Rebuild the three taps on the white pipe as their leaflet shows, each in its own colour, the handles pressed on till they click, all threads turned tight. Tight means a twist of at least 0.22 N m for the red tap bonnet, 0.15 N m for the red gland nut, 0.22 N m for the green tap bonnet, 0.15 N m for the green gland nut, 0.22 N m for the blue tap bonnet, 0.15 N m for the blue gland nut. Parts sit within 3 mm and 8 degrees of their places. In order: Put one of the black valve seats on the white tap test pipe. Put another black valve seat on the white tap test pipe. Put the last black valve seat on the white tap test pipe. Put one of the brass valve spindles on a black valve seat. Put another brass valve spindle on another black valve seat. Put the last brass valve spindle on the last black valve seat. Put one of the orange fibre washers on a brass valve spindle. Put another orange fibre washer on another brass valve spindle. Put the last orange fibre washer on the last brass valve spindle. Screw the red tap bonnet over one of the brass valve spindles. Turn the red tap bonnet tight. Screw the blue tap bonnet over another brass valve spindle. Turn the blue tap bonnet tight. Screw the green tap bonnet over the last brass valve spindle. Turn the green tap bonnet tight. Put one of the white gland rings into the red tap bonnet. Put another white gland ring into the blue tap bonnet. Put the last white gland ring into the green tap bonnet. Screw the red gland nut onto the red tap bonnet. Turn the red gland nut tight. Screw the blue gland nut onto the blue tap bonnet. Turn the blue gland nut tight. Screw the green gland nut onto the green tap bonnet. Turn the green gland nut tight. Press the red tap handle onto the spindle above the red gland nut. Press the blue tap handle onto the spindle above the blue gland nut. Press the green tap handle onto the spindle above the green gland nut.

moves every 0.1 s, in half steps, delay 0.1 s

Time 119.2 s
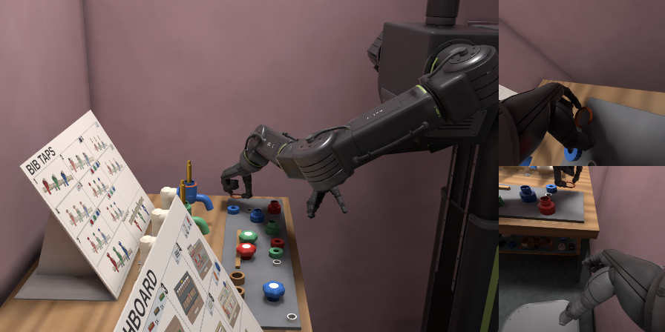C519 R560647582508584447412531536081t513490603i518589604m503590605r489590602l476588586e651587598 L498633573500600500583500444019t513483591i514440591m505462553r491466549l482466544e540577489

L502484469500494500500
L500476451500490500500
L503470442500488500500e493490446
L500468439500488500500
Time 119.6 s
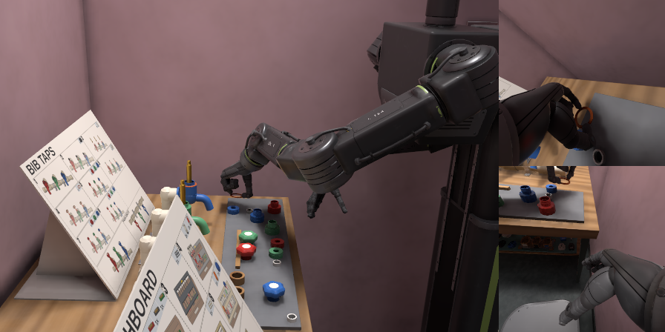C519 R560647582508584446412531536081t513490603i518589604m503590605r489590602l476588586e651587598 L497631568500600500585500447019t514483591i514440591m505462553r492465548l482466544e539577485

L500464439500488500500
L498464439500488500500
L496460440500488500500
L494460440498486498500
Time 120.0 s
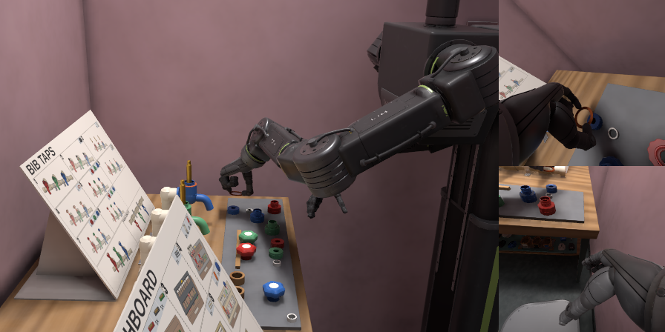C519 R560646582508584446412531536081t513490603i518589604m503590605r489590602l476588586e651587598 L497625559500600500588501453019t514483591i514440591m505462553r492465548l482466544e539575475

L493460442498486498500
L491458445500486500500
L489458445500488500500e498476458
L487456445500488500500
